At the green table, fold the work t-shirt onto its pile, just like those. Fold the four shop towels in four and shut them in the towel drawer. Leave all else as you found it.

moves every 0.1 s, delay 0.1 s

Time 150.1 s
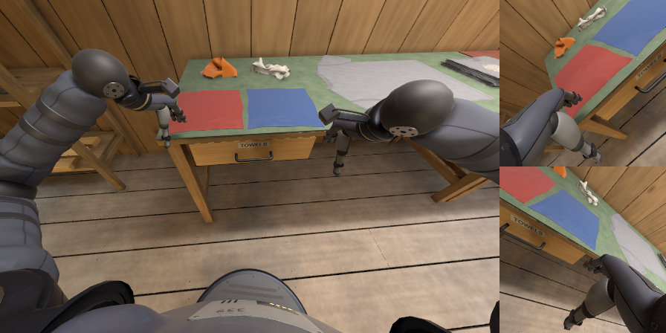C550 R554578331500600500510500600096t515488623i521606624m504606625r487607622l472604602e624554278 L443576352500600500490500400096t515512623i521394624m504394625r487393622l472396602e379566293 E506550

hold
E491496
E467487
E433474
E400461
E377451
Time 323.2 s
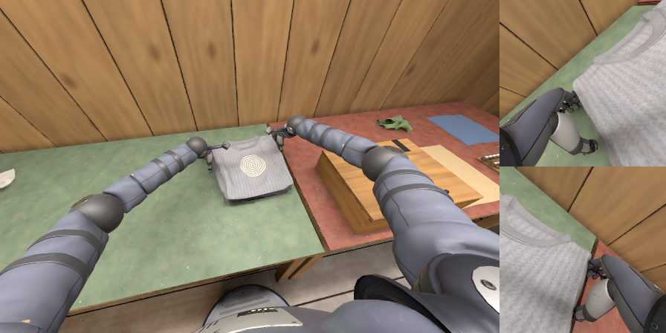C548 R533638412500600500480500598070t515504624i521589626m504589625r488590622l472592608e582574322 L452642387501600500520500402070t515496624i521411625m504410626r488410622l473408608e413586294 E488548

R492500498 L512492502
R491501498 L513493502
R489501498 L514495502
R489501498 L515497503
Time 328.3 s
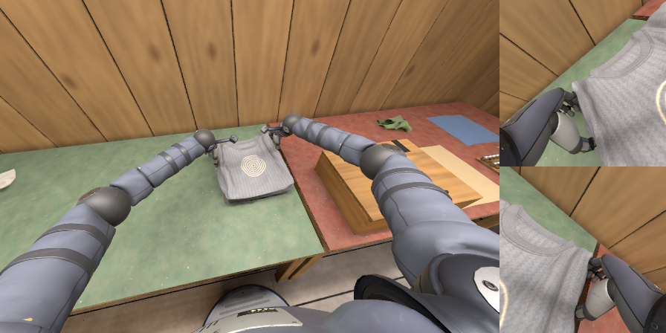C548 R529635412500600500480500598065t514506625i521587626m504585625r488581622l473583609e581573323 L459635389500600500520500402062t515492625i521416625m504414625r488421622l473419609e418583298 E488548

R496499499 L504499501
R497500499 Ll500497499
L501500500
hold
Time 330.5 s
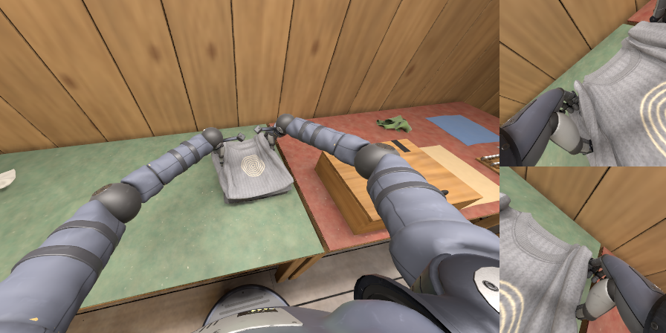C548 R523635410500600500480500598064t515506625i521586626m504585625r488581622l473583609e577574324 L466635390500600500520500402070t514496625i521411625m504411625r488411622l472410609e424582300 E488548

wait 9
Lt501501499
hold
hold
Lt501500500
hold
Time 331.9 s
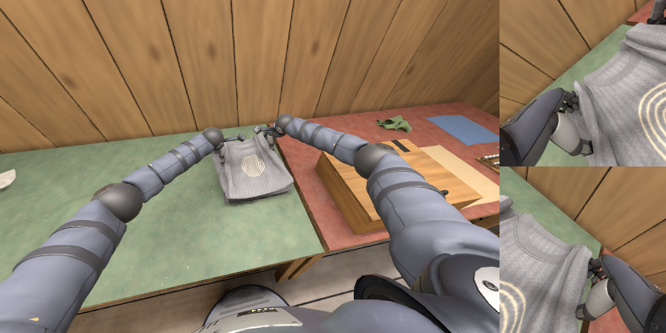C548 R523635410500600500480500598064t515506625i521586626m504585625r488581622l473583609e578574324 L466635390500600500520500402070t515496624i521411625m504411625r488411622l472410609e424582300 E488548

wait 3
Lt501499501
hold
Lt500499501
R502500500 L498500499
R506500501 L495500499
R511500502 L491500498e490498498
R515499503 L487500497
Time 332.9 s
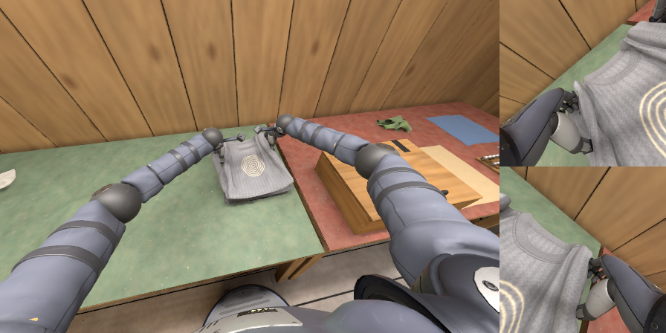C548 R524635410500600500480500598064t515506625i521586626m504585625r488581622l473583609e578574324 L465635390500600500520500402070t515495625i521411625m504411625r488411622l472410609e423582299 E488548

R518499504 L483499497t500501499
R518499504 L483499496
R516499503 L482498496
R515498502 L482498496
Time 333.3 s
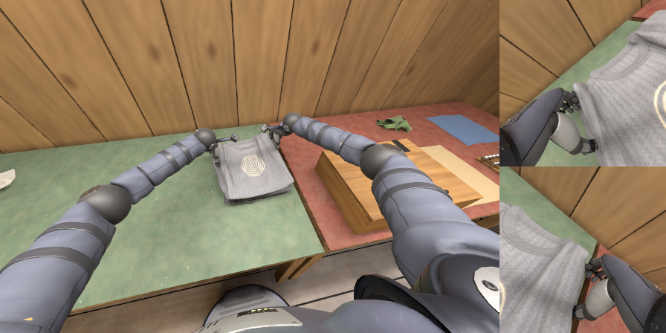C548 R530635412500600500480500598064t515506625i521586626m504585625r488581622l473583609e581573323 L459634389500600500520500402070t515496624i521411625m504411625r488411622l472410609e417582298 E488548

R513497502t500498500i500503500m500504500r500508500l500508500 L482498497
R511496502 L482497497
R510495502 L482496496
R510495502e505494500 L482495496
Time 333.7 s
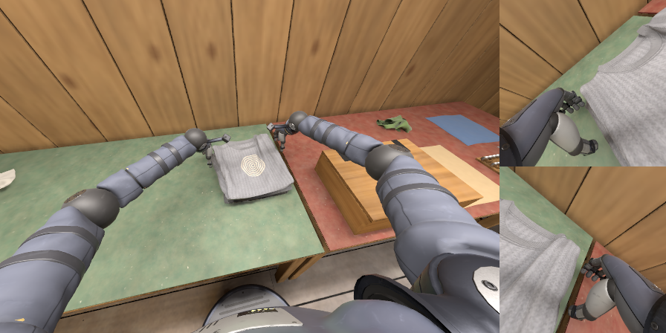C548 R537633413500600500480500598069t515505625i521589626m504589625r488588622l472591609e585573322 L451633387500600500520500402070t515496624i521411625m504411625r488411622l472410609e410582295 E488548

R508495502l500501500 L484495496
R506495501 L486495497
R504496501 L488496498
R503497500 L492497498e493495498
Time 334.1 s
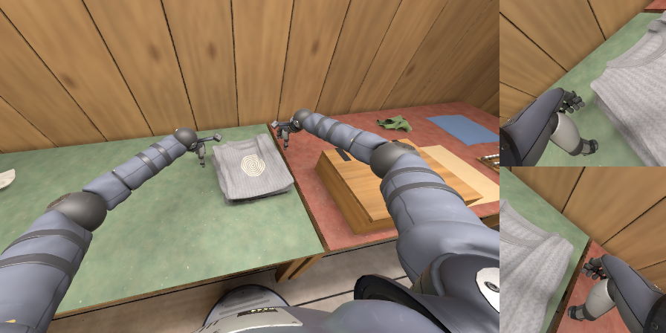C548 R540631414500600500480500598070t515504625i521589626m504589625r488589622l472591609e586571322 L444631386500600500520500402070t515496624i521411625m504411625r488411622l472410609e405581293 E488548

L495498499
hold
R500500500
hold
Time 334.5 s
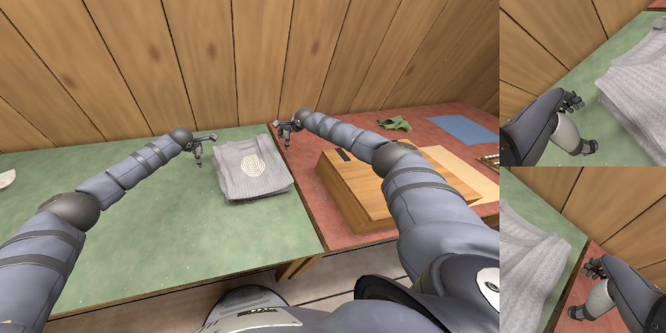C548 R540631414500600500480500598070t515504625i521589626m504589625r488589622l472591608e586571321 L442631385500600500520500402070t515496624i521411625m504411625r488411622l472410609e404580292 E488548

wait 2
Lt500497500i500501500m500501500l500499500
L500500503500502500500t500489500i500510500m500509500r500509500l500508500
L499500506500505500500t500486500i500512500m500512500r500512500l500511500
L500501508500506500500t499487500i500512500m500512500r500512500l500511500
L500502508500506500500t500489500i500512500m500512500r500512500l500511500
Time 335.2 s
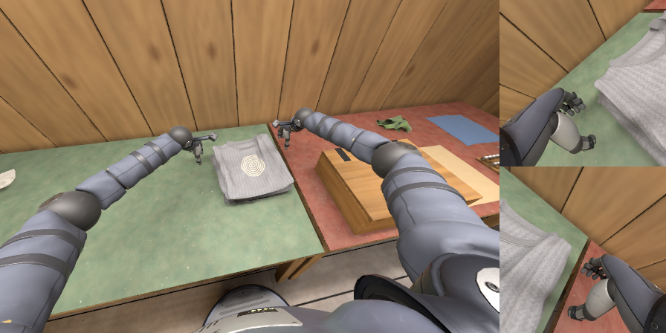C548 R540631414500600500480500598070t515504625i521589626m504589625r488589622l472591608e586571322 L442631387500600500514500401047t515484624i521422625m504422626r488422622l473421609e405580293 E488548

L501503508500506500500t500491500i500510500m500511500r500507500l500505500
L501503508500506500500i500505500m500506500r500505500l500504500
L502504508500506500500t500498500i500503500m500504500r500504500l500503500
L503505508501506500500t500502500i500501500m500501500
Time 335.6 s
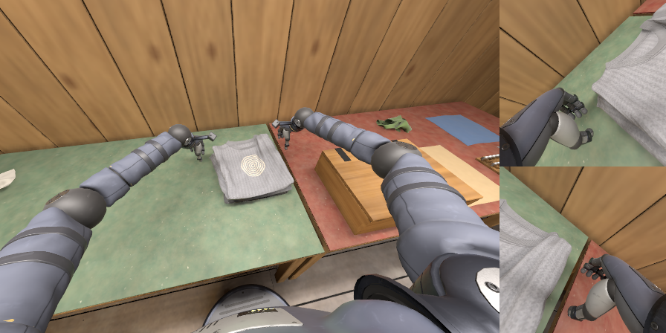C548 R540631414500600500480500598070t515504625i521589626m504589625r488589622l472591608e586571322 L443633391500600499505499400029t515475624i521431625m504431626r488430622l472427609e407580295 E488548

L504507508501506500500t500497499i500504499m500503499
L505508508500506500500t500498500i501500500m500500499
L506509509500506500500t500496500i500502500m500501500
L506511509500506500500t500492498i500504499m500502499
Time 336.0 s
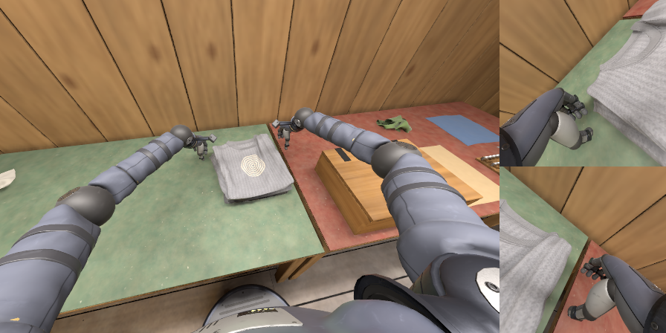C548 R540631414500600500480500598070t515504625i521589626m504589625r488589622l472591608e586571322 L445636395500600500496500400026t515474624i521433625m504433625r488432622l472429609e412580297 E488548

L508513508500505500500t500501500i500499500m500499500
L508513506500504500500
L508513505500503500500m500498501
L508513505501503500500
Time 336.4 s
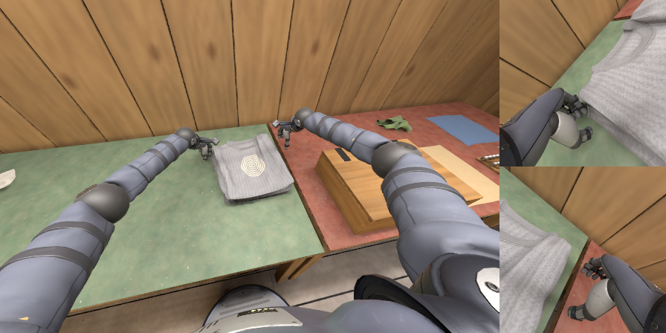C548 R540631414500600500480500598070t515504625i521589626m504589625r488589622l472591608e586571321 L448641397500600499490499400026t515473624i521433625m504432625r488432622l472429609e417581298 E488548

L506508503
hold
hold
hold
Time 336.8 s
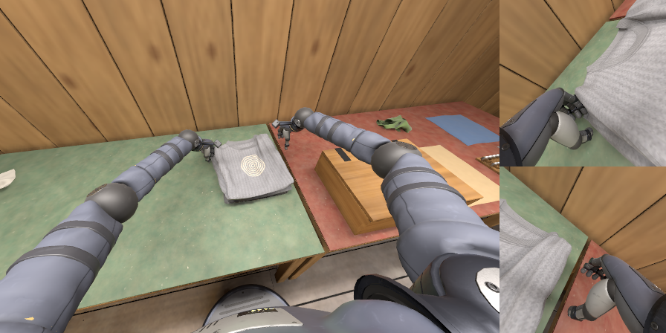C548 R540631414500600500480500598070t515504625i521589626m504589625r488589622l472591608e586571322 L450644398500600500488500401027t515474624i521432625m504432625r488432622l472429609e421582299 E488548

hold
L501503500
L502507500
L503508500
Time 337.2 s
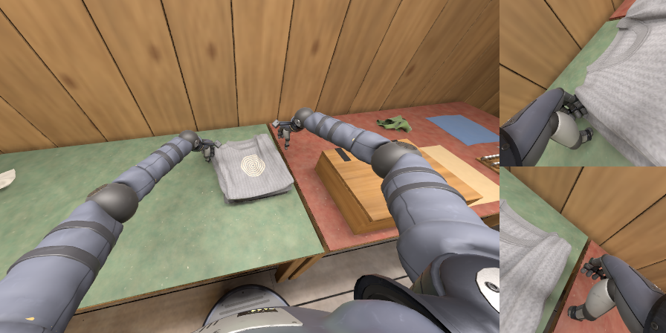C548 R540631414500600500480500598070t515504625i521589626m504589625r488589622l472591608e586571322 L450645398500600500488500401027t515474624i521432625m504432625r488432622l472429609e422582299 E488548

L502507501
L501505500
L500504499499500500500
L500504499i500498501
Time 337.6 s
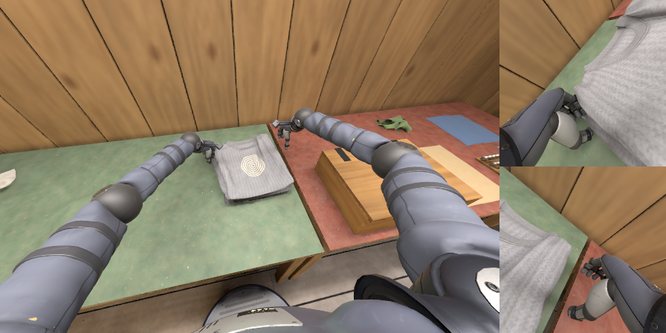C547 R540631414500600500480500598070t515504625i521589626m504589625r488589622l472591608e586571322 L450646399501600501488501401027t515474624i521434625m504432625r488432622l472429609e424583300 E488548

Li500498501r500502500l500503500
Lt500495499i500500501m500502499r500505500l500506500
Lt500492499i500502500m500503499
hold
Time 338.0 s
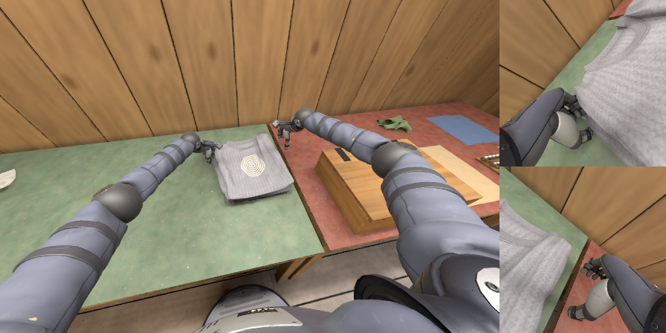C547 R540631414500600500480500598070t515504625i521589626m504589625r488589622l472591608e586571322 L451646399501600501488501401022t515471623i521434625m504433625r488436622l472434609e424583300 E488548

Lr500502500l500502500
Lt501493499i500504499m500503500r500502500l500502500
Lt502483494i500510497m500506498
Lt503474488i500516495m500509497r499502500l500502500
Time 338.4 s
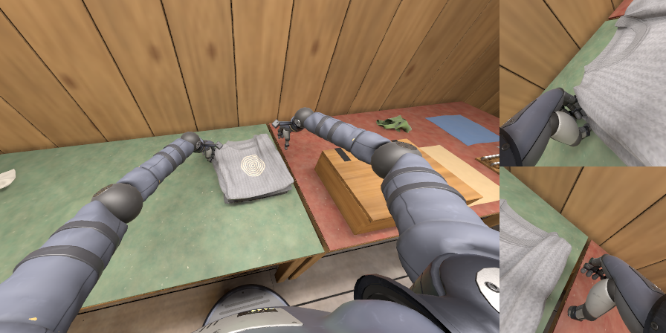C548 R540631414500600500480500598070t515504625i521589626m504589625r488589622l472591608e586571322 L451646399501600501488501401009t516461622i521439624m504437624r488438622l472436609e424583300 E488548

Lt502478490i500514496m500508498r499503500l500502500
Lr500503500l500503500
Lt502488495i499510497m500504499r500503500l500503500
Lt502487494i499512496m500505499r500504500l500504500
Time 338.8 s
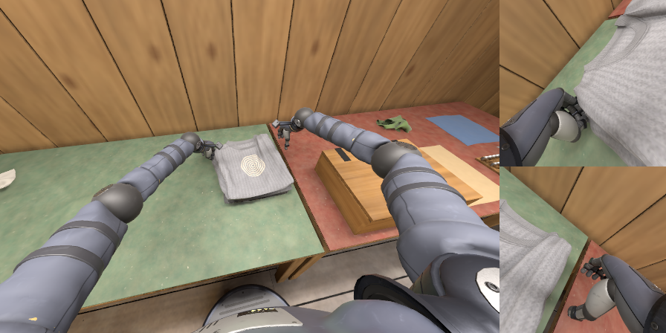C548 R540631414500600500480500598070t515504625i521589626m504589625r488589622l472591608e586571322 L450646399501600500488500401000t516450617i521443623m504444623r487441622l472439609e424583300 E488548

Li499513496
Lt503487493i499514495m501504499r500503500l500503500
Lt503486493i499514495m501504499r500503500l500503500
Li499514494
Lt503485493i499515494
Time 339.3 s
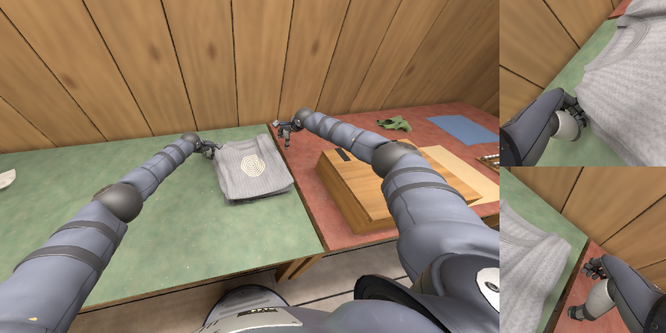C548 R540631414500600500480500598070t515504625i521589626m504589625r488589622l472591608e586571322 L450646399501600500488500401000t516449618i521444624m505448622r487445622l472443609e424583300 E488548

Lt503485492m500504499r500502500l501502500
hold
Lt503484492i498516494
Lm500504498r500501500
Ll500501500
Lt503483491i497516493m500505498r500501500
Lr500501500l500501500
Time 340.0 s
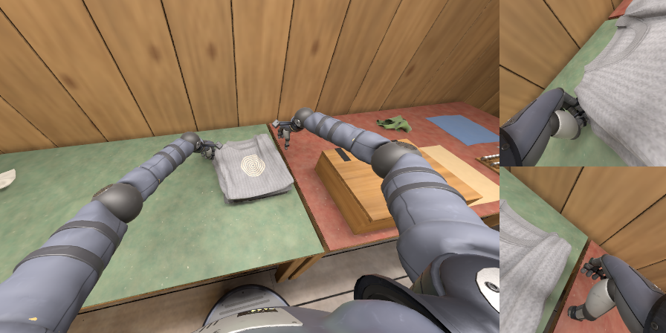C548 R540631414500600500480500598070t515504625i521589626m504589625r488589622l472591608e586571322 L450646399501600500488501401000t516449619i523445625m504449623r487449622l473448610e424583300 E488548

Ll500501500
Lt503482490m500505498r500501500
hold
Li497517493l500501500
Lm501505498r500501500
hold
Lm501506497r500501500l500501500
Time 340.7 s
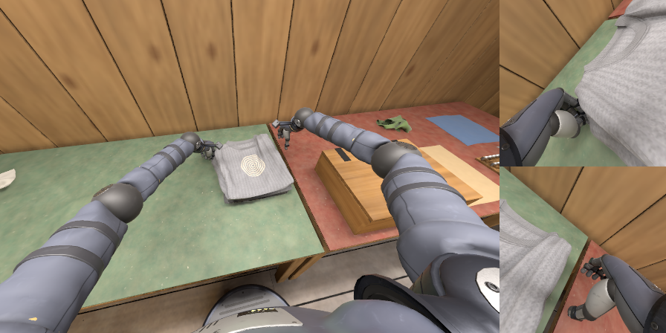C548 R540631414500600500480500598070t515504625i521589626m504589625r488589622l472591608e586571322 L451646399501600500488500401000t515445618i525451623m504449624r487450622l472449610e424583300 E488548

Li495511495
hold
Lr500501500
Li498512494
Lt505486492
hold
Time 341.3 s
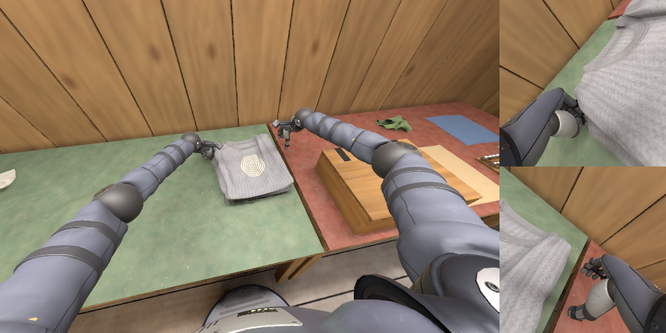C548 R540631414500600500480500598070t515504625i521589626m504589625r488589622l472591608e586571322 L451646399501600500488500401000t513444618i521450623m503449624r487452622l472449610e424583300 E488548

L498501500
L495498499500498501500m501507497
L494493499500497500500i499513494
L493486500500495500500
L494481501500494500500
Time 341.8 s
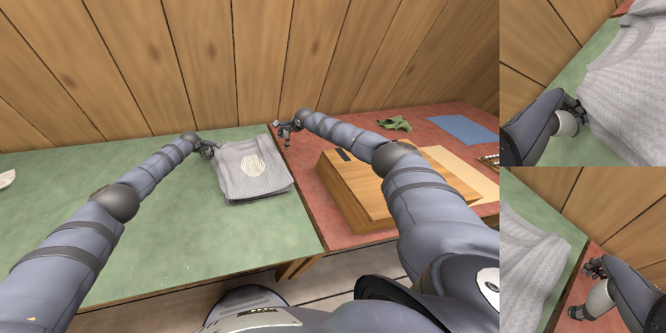C548 R540631414500600500480500598070t515504625i521589626m504589625r488589622l472591608e586571321 L449645398501600500491500400000t514444618i522450623m503449624r487452622l472449610e422582299 E488548

L497481500500493500500l500501500
L500483500500494500500
L501485501500494500500
L501488501500495500500t504491495i497509496m501505497r500497500l500497500e498491503
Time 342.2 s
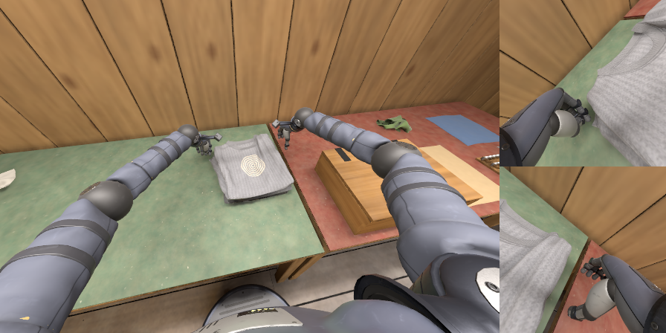C548 R540631414500600500480500598070t515504625i521589626m504589625r488589622l472591608e586571322 L448637399500600500501500400000t514444618i523451623m503449624r487452622l472450610e419580299 E488548

L501492500500496500500t502499499i498504499m501503499
L500496500t501507502i499500501m501501500
Lt500513504i500498502m501499501
Li500498502
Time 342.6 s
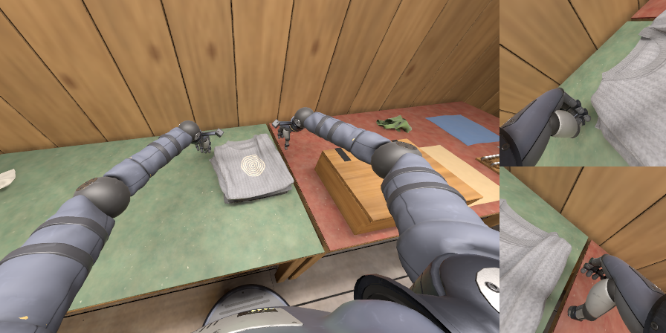C548 R540631414500600500480500598070t515504625i521589626m504589625r488589622l472591608e586571322 L448634399500600500506500400000t514446618i522450625m504449625r487449622l472447610e419577300 E488548

Lt499511503i502497501
L501500497500499500500t498515503i501494502m500495501r500496500l499496500
L502499493500497500500t498525504i502485503m499488502r500486501l498486501
L503500490500496500500t497534504i503474504m499476503r500476500l500481501
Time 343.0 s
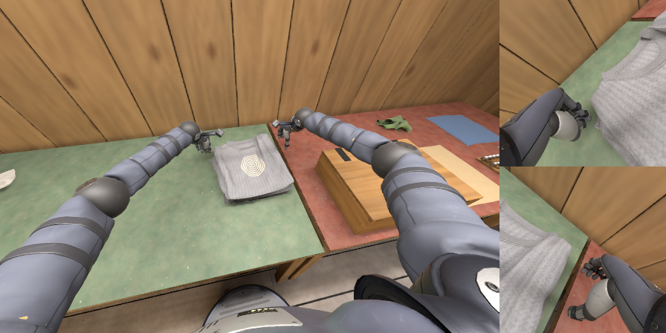C548 R540631414500600500480500598070t515504625i521589626m504589625r488589622l472591608e586571321 L449634398500600500507500400000t515450617i524449626m504450624r487447622l472445610e418577300 E488548

L504500489500496500500t497531503i500478502m499479502r501481500l501480500
L504500490500496501500t500517501i499485500m500488500r501490499
L506500490500496500500i498493499m501492499r500494499l501492499
L507500491499496500500i498494498l501496499
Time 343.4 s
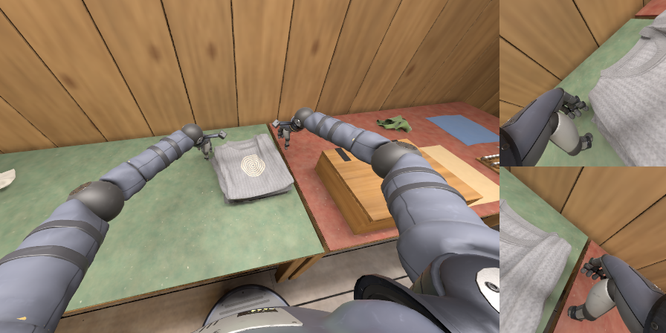C548 R540631414500600500480500598070t515504625i521589626m504589625r488589622l472591608e586571322 L450634394500600501513501401044t512484622i524423629m503427626r488426622l472424610e415579298 E488548

L507500491499496500500t501500501
L509500492500497500500i498499498
L509500493500497500500t501499501i499503498l500499500
L510500495t501499501
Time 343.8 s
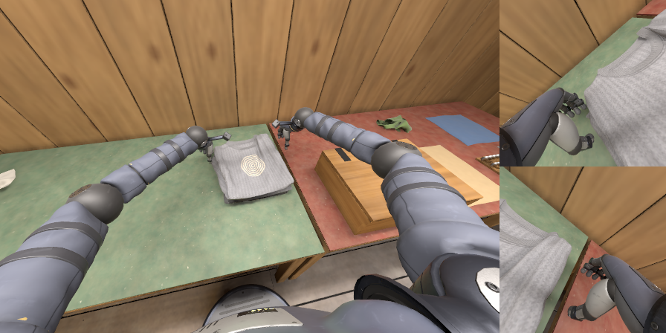C548 R540631414500600500480500598070t515504625i521589626m504589625r488589622l472591608e586571322 L454634390500600500519500402048t513485623i522420626m504423626r487422621l473420609e415580298 E488548

L511500498500499500500
L511501500t501499501i499501500
L512501501
L512501502
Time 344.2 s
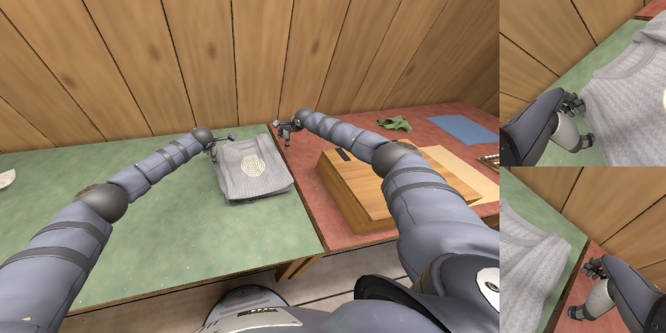C548 R540631414500600500480500598070t515504625i521589626m504589625r488589622l472591608e586571322 L458634390500600500520500402046t514484624i521423626m504423626r487422621l473420609e417581298 E488548

L511500502t501500500
L511499502
L511500502
L508500501
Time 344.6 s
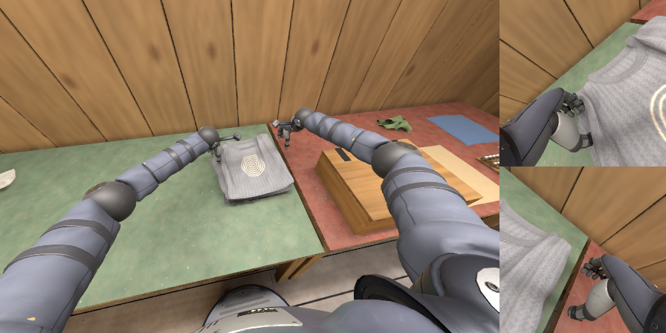C548 R540631414500600500480500598070t515504625i521589626m504589625r488589622l472591608e586571322 L463634391500600500520500402046t515483624i521423626m504423626r487422621l473420609e421581300 E488548

hold
L500500500
hold
hold
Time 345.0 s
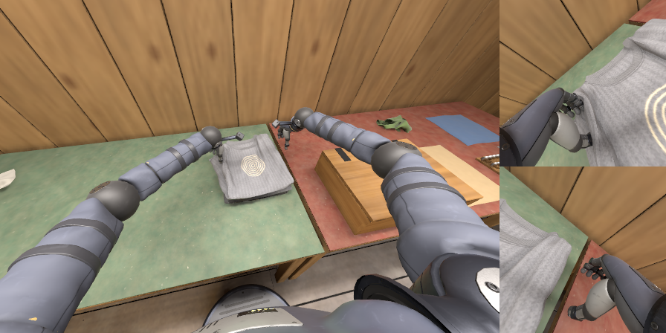C548 R540631414500600500480500598070t515504625i521589626m504589625r488589622l472591608e586571322 L464634391500600500520500402046t515483624i521423626m504423626r487422621l473420609e423581300 E488548

hold
L500502500
L500503500
L500503500
hold
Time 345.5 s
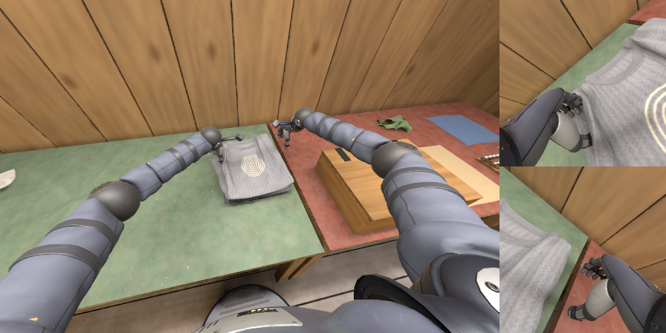C548 R540631414500600500480500598070t515504625i521589626m504589625r488589622l472591608e586571322 L465635391500600500519500402046t515484624i521423626m504423626r487422621l473420609e423581300 E488548

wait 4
L500502499
L500503499
L500503500
hold
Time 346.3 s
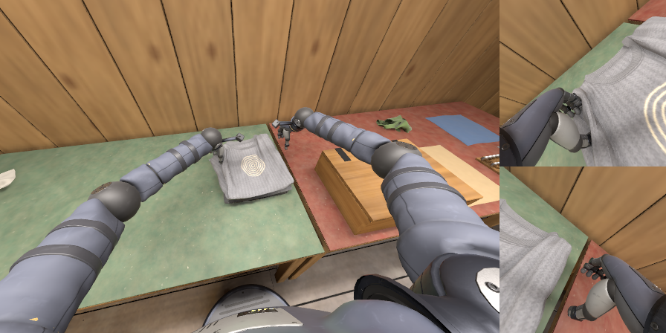C548 R540631414500600500480500598070t515504625i521589626m504589625r488589622l472591608e586571322 L465636391500600500520500402046t515483624i521423626m504423626r487422621l473420609e423581300 E488548

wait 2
Li500500499
hold
L502502500
L505502501
L509502501
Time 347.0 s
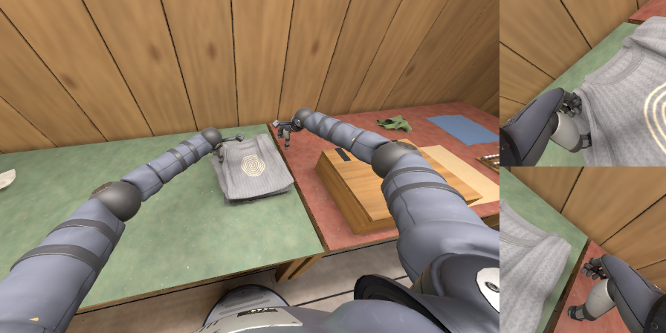C548 R540631414500600500480500598070t515504625i521589626m504589625r488589622l472591608e586571322 L465636391500600500520500402046t515484624i521423625m504423626r487422621l473420609e424581300 E488548

L512502502t502501501e509496504
L513501502i500499501m500500499
L514501503t504501501
L514502503
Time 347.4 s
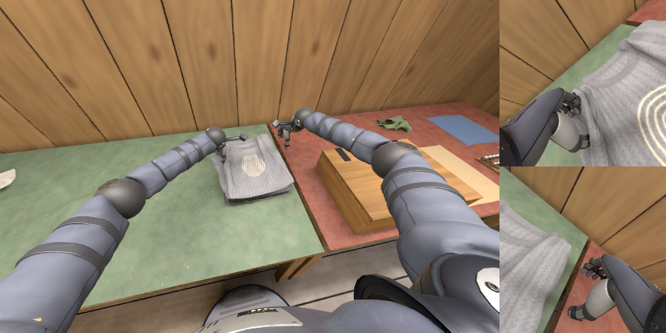C548 R540631414500600500480500598070t515504625i521589626m504589625r488589622l472591608e586571322 L469636392500600500520500402047t512484625i521423625m504423625r487422621l473420609e427580302 E488548

L513501503t505499500i501500500
L513501502t506499500
L511501502
L509501502t505499500
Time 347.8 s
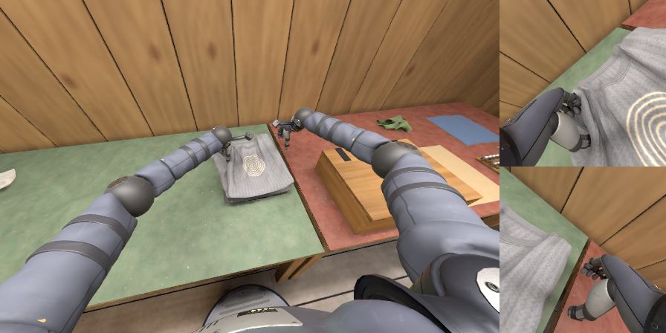C548 R540631414500600500480500598070t515504625i521589626m504589625r488589622l472591608e586571322 L473636393500600500520500402047t514484625i521423626m504423625r487422621l473420609e432579303 E488548

L506501501e505496502
hold
hold
hold
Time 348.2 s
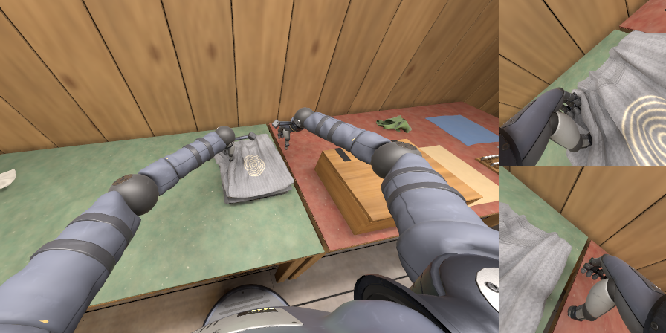C548 R540631414500600500480500598070t515504625i521589626m504589625r488589622l472591608e586571322 L476636393500600500519500402046t516484625i521423626m504423625r487422621l473420609e434578303 E488548

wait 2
L501497500
L500493500i499500500
L496490500t502500500
L490489498t499500500
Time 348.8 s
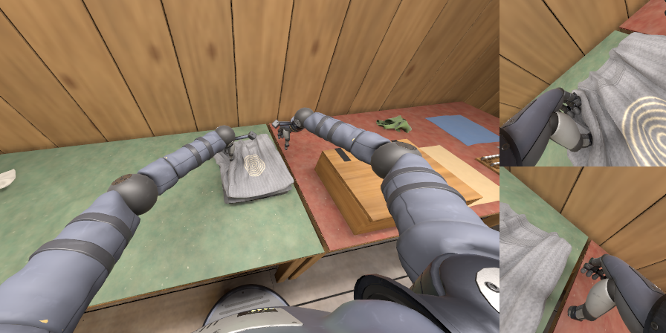C548 R540631414500600500480500598070t515504625i521589626m504589625r488589622l472591608e586571321 L476634393500600500519500402046t518483625i521423626m504423625r487422621l473420609e432578303 E488548

L485492497t497500500
L482495497
L482497497
L482497496
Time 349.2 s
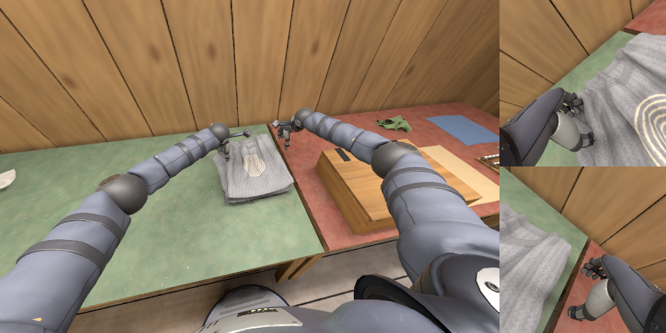C548 R540631414500600500480500598070t515504625i521589626m504589625r488589622l472591608e586571322 L469631392500600500520500402046t516484625i520423626m504423625r487422621l473420609e425578302 E488548

L482497496
L482497496
L482497496
L483497496
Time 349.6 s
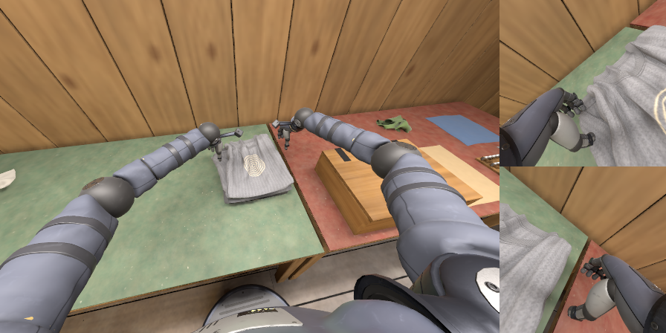C548 R540631414500600500480500598070t515504625i521589626m504589625r488589622l472591608e586571322 L462630390500600500520500402046t515484625i520423626m504423625r487422621l473420609e418578300 E488548

L482496497e484496496
L483495497
L483494496
L483494496
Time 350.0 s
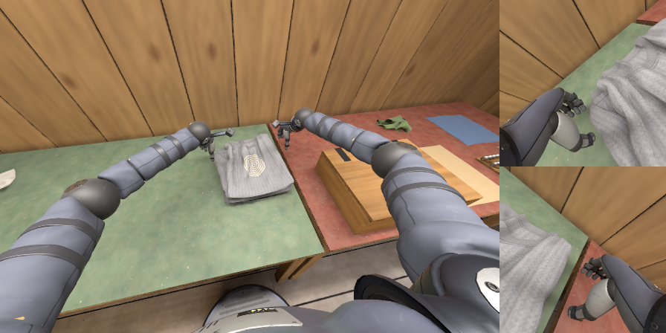C548 R540631414500600500480500598070t515504625i521589626m504589625r488589622l472591608e586571321 L455628389500600500520500402046t515484625i520423626m504423625r487422621l473420609e413577298 E488548

L483494496
L484493497
L486492497
L488493497
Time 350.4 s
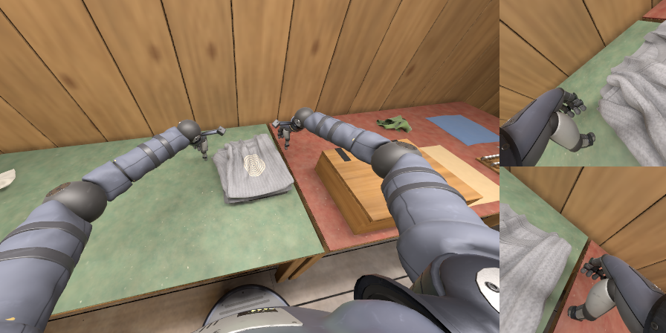C548 R540631414500600500480500598070t515504625i521589626m504589625r488589622l472591608e586571322 L448626388500600500520500402046t515484625i520423626m504423625r487422621l473420609e407576296 E488548

L491495498
L494496499
hold
L499499500
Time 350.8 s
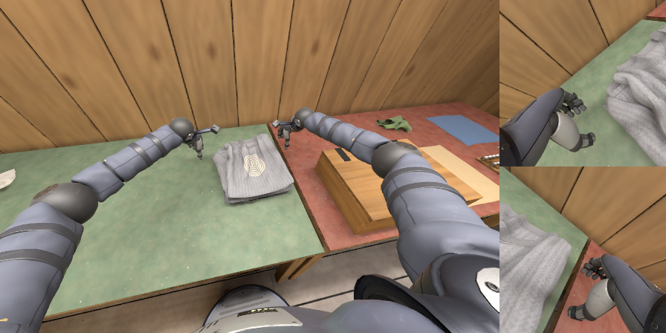C548 R540631414500600500480500598070t515504625i521589626m504589625r488589622l472591608e586571322 L444623387500600500520500402046t515484625i520423626m504423625r487422621l473420609e404575295 E488548

hold
hold
L505501500
L510502501
L516504501
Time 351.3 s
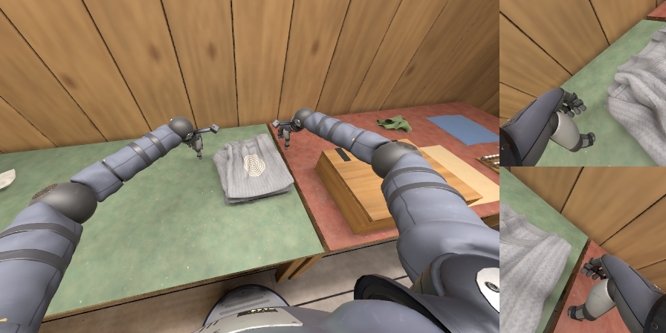C548 R540631414500600500480500598070t515504625i521589626m504589625r488589622l472591608e586571322 L445623387500600500520500402046t515484625i520423626m504423625r487422621l473420609e405575295 E488548

L519506502
L521507502e515500508
L520507502
L520507502
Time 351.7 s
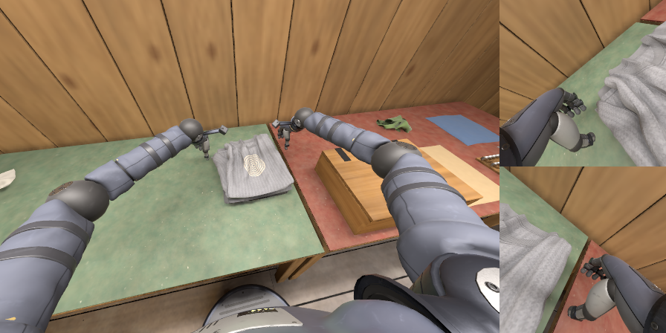C548 R540631414500600500480500598070t515504625i521589626m504589625r488589622l472591608e586571322 L453626388500600500520500402046t515484625i520423626m504423625r487422621l473420609e411576298 E488548

L521508502
L520509502
L519509502
L513511501
